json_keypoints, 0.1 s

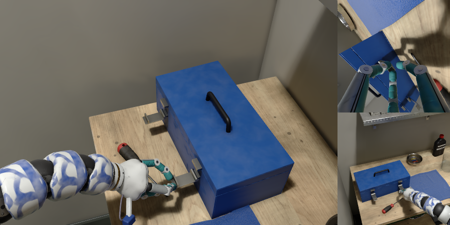R 608 250 77, 77 6 -64, -38 84 -38, 15, tips 0 -15 147, 13 8 147, -15 6 147. Camera 475 -207 841, 20 65 -73, 96 -29 0
{"arm": {"points": [516.0, 243.0, 152.8, 615.1, 235.5, 83.3, 601.6, 265.0, 69.8], "thumb": [0.0, -15.1, 146.5], "index": [13.4, 7.8, 146.6], "middle": [-14.9, 6.2, 146.8]}}

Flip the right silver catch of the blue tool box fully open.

{"arm": {"points": [508.8, 242.4, 175.0, 612.8, 235.0, 113.1, 600.2, 265.0, 98.5], "thumb": [0.0, -15.4, 146.7], "index": [13.4, 7.4, 147.1], "middle": [-13.7, 7.7, 146.8]}}
